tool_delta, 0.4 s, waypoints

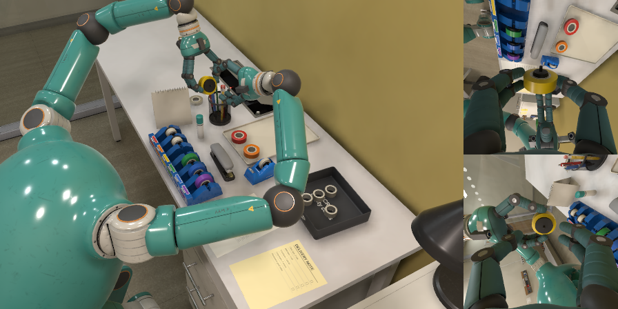R -28 675 1032, -68 39 62, 27 92 -28, 58, tips 0 -38 146, 12 37 146, -12 37 147. L -74 699 1070, 28 92 -27, 76 -4 65, 48, tips 0 32 145, 12 -33 147, -12 -33 147. Base. Camera 985, 0 68 74, 100 0 0

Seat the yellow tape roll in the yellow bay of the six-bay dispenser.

R500502486500500500484t500508499i500494500m500493500 L519483528499508571485t500486497i500512498m500512498 B500500500
